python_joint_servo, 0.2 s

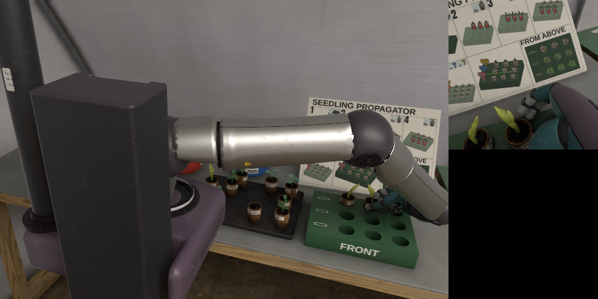R joints 75 84 27 49 40 58 -53, 504 -442 72, 32 71 -63, 91 -42 0, 53, tips 15 13 124, 24 80 125, 6 80 125, -10 41 64, -22 40 57. Torso joints 754. Base. Camera -483 -274 662, 86 25 -44, 29 -96 3
arm.servo_j([1.314, 1.472, 0.476, 0.861, 0.690, 1.009, -0.934])
arm.gripper.move(0.053)
arm.move_thumb(0.015, 0.013, 0.124)
arm.move_index(0.024, 0.080, 0.125)
arm.move_middle(0.006, 0.080, 0.125)
arm.move_ring(-0.010, 0.041, 0.064)
arm.move_little(-0.022, 0.040, 0.057)
torso.move(0.754)
base.move(0.000, 0.000, 0.000)

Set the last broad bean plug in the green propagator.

arm.servo_j([1.330, 1.383, 0.483, 0.941, 0.694, 0.997, -0.914])
arm.gripper.move(0.052)
arm.move_index(0.024, 0.081, 0.125)
arm.move_middle(0.006, 0.081, 0.125)
arm.move_ring(-0.010, 0.040, 0.065)
arm.move_little(-0.021, 0.039, 0.058)
